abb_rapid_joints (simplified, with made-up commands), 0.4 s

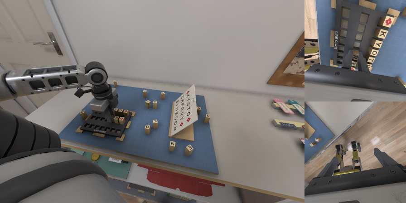R joints 125 52 -90 127 -56 99 -102, 290 -170 264, 0 0 -100, 0 -100 0, 110. L joints 110 102 -117 128 82 -86 142, 277 403 48, 0 0 -100, 91 42 0, 17. Torso joints 350. Base. Head 37 40. Camera 108 51 432, 61 46 -65, 60 -80 0
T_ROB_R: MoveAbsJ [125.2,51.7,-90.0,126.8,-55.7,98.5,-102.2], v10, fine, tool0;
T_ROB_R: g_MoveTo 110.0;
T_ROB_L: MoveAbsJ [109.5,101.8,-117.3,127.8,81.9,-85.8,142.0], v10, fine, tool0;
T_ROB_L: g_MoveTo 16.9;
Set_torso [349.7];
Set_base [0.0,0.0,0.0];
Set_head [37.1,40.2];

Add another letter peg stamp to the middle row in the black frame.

T_ROB_L: MoveAbsJ [109.1,101.6,-117.7,127.8,81.4,-85.1,142.2], v10, fine, tool0;
T_ROB_L: g_MoveTo 29.9;
